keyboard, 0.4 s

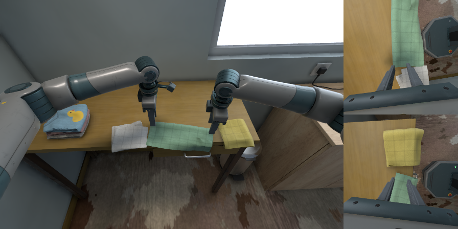R 175 589 443, 1 99 11, -9 11 -99, 44. L -83 582 478, 0 100 0, 0 0 -100, 41. Base. Head -3 49. Camera 1488, 0 75 66, 100 0 0

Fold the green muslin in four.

R> a2 f2 k4 e2 j1 L> a2 f4 w4 e5
